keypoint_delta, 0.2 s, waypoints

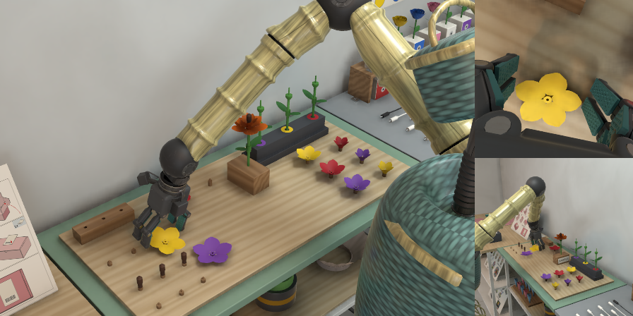R -183 1092 1275, -26 96 7, 68 13 72, 97. Base. Camera 1126, 0 57 82, 100 0 0

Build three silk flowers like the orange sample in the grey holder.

R500500500509502509491498491 B500500500
